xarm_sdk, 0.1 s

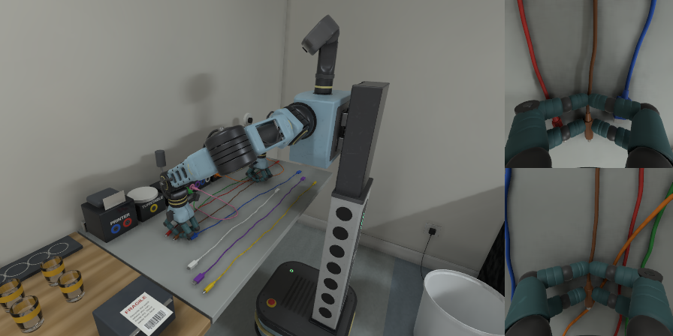R 331 -48 -6, -1 7 -100, 100 0 0, 0, tips 19 -6 109, 19 7 109, -19 11 107, -19 -11 107. L 338 443 -6, 0 -7 -100, -100 2 0, 0, tips 19 5 109, 19 -7 109, -19 -11 107, -19 11 107. Base. Camera -230 947 566, 47 -79 -40, -85 -52 2
right.set_servo_cartesian([331.0, -48.4, -6.2, -179.7, -3.8, 90.3])
right.set_gripper_position(0)
right.move_thumb(18.6, -5.8, 108.9)
right.move_index(18.6, 7.0, 109.0)
right.move_middle(-18.6, 10.7, 106.9)
right.move_ring(-18.6, -11.2, 107.0)
left.set_servo_cartesian([338.4, 443.5, -6.4, 180.0, -3.8, -90.9])
left.set_gripper_position(0)
left.move_thumb(18.6, 5.4, 108.5)
left.move_index(18.6, -7.3, 109.0)
left.move_middle(-18.6, -11.2, 107.3)
left.move_ring(-18.6, 10.7, 107.3)
base.move(0.0, 0.0, 0.0)

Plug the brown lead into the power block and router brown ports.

right.set_servo_cartesian([330.4, -48.2, 23.0, -179.8, -4.0, 90.3])
right.move_thumb(18.6, 0.2, 104.1)
right.move_index(18.6, -3.0, 102.0)
right.move_middle(-18.6, 3.8, 103.4)
right.move_ring(-18.6, -4.0, 103.4)
left.set_servo_cartesian([338.3, 443.4, 22.6, 180.0, -3.9, -90.9])
left.move_thumb(18.6, -0.4, 104.4)
left.move_index(18.6, 1.9, 102.4)
left.move_middle(-18.6, -3.8, 103.1)
left.move_ring(-18.6, 3.7, 103.0)
base.move(0.2, 0.1, 0.0)
